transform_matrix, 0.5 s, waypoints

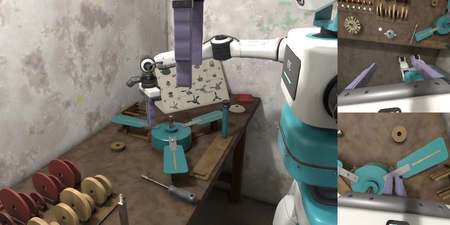R 620 -303 92, 0 0 -100, 61 -79 0, 9. L 362 251 493, 0 0 -100, 0 -100 0, 128. Base. Camera 289 736 626, 21 -89 -41, -97 -22 -3
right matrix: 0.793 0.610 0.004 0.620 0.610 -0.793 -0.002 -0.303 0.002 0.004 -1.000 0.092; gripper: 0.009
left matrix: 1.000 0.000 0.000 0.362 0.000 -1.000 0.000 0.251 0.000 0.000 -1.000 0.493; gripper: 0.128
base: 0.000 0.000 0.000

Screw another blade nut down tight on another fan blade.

right matrix: 0.869 0.495 0.001 0.620 0.495 -0.869 0.000 -0.302 0.001 0.000 -1.000 0.091; gripper: 0.000
left matrix: 1.000 0.000 0.000 0.362 0.000 -1.000 0.000 0.252 0.000 0.000 -1.000 0.493
